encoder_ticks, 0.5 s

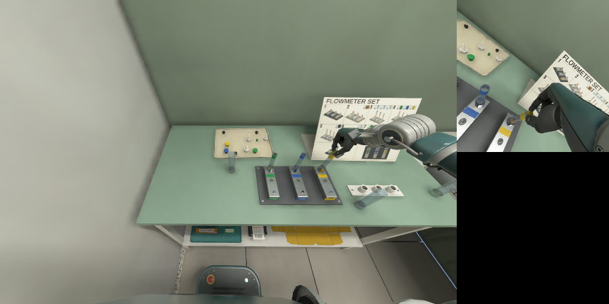R joints 79 86 -84 104 -106 50 -157, 517 -411 1027, 0 0 -100, 100 1 0, 0, tips 15 36 125, 16 58 126, 7 44 67, -10 41 59, -22 41 53. Torso joints 760. Base. Camera 129 -5 1477, 64 1 -77, 2 -100 0
2944,3030,1088,3236,841,2615,264,0,15,36,125,16,58,126,7,44,67,-10,41,59,-22,41,53,760,0,0,2048

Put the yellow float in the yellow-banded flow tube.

2936,3028,1083,3235,833,2604,270,0,15,43,123,17,51,123,7,44,67,-10,42,59,-21,40,54,760,0,0,2048
